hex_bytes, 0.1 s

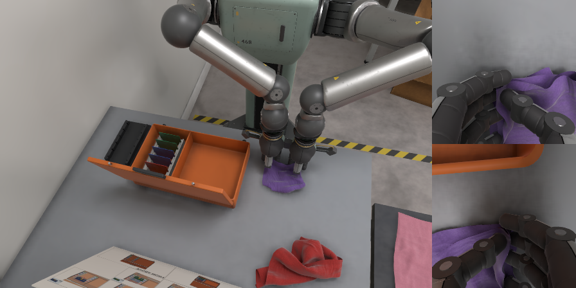R 107 872 507, 1 100 -1, 29 1 96, 0, tips 0 -6 142, 23 5 144, 0 12 147, -23 5 145. L 193 872 480, 0 100 0, -29 0 -96, 0, tips 0 5 143, 23 -2 144, 0 -12 148, -23 -3 145. Base. Camera 896, -7 83 55, 100 9 0

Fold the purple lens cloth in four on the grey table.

800800800800800800FFE800800800800800800800800800800800800800800800800800800FFF800800800800800800800800800800800800800800800
